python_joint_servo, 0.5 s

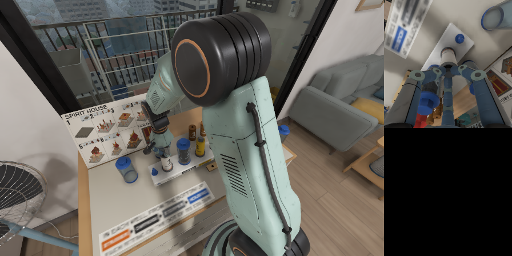R joints -1 20 113 0 40 5, 440 4 176, 1 0 -100, 100 -7 1, 12, tips 0 -13 146, 13 7 146, -12 7 146. Torso joints 305. Base. Camera 34 161 750, 56 -43 -71, -61 -79 0
arm.servo_j([-0.009, 0.352, 1.975, -0.004, 0.707, 0.085])
arm.gripper.move(0.012)
arm.move_thumb(0.000, -0.013, 0.146)
arm.move_index(0.013, 0.007, 0.146)
arm.move_middle(-0.012, 0.007, 0.146)
torso.move(0.305)
base.move(0.000, 0.000, 0.000)

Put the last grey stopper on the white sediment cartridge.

arm.servo_j([-0.006, 0.375, 1.975, 0.005, 0.688, 0.075])
arm.gripper.move(0.000)
arm.move_thumb(0.000, -0.004, 0.141)
arm.move_index(0.001, 0.001, 0.139)
arm.move_middle(0.000, 0.000, 0.139)
